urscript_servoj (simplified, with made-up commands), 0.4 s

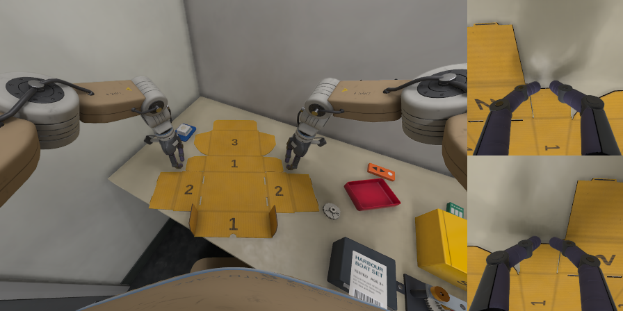R joints 92 12 -126 59 -54 22 -36, 493 -214 27, 0 9 -100, -100 2 0, 11, tips 0 -14 146, 0 14 147. L joints 90 10 -122 51 -59 22 -44, 500 208 26, -1 -9 -100, 100 -2 0, 12, tips 0 15 146, 0 -14 146. Torso joints 515. Base. Head 0 52. Camera 98 0 578, 62 0 -79, 0 -100 0
right: servoj([1.6119, 0.2127, -2.2042, 1.0256, -0.9476, 0.3781, -0.6299])
right: rq_move(232)
right: set_thumb([0.000, -0.014, 0.146])
right: set_index([0.000, 0.014, 0.147])
left: servoj([1.5641, 0.1688, -2.1314, 0.8900, -1.0322, 0.3840, -0.7616])
left: rq_move(231)
left: set_thumb([0.000, 0.015, 0.146])
left: set_index([0.000, -0.014, 0.146])
set_torso([0.515])
set_base([0.000, 0.000, 0.0000])
set_head([0.0010, 0.9010])

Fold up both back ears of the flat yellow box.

right: servoj([1.6111, 0.2176, -2.2011, 1.0376, -0.9465, 0.3687, -0.6249])
right: rq_move(231)
left: servoj([1.5652, 0.1718, -2.1282, 0.8993, -1.0327, 0.3777, -0.7569])
left: rq_move(230)
left: set_thumb([0.000, 0.015, 0.147])
left: set_index([0.000, -0.014, 0.147])
set_base([0.000, 0.000, -0.0004])
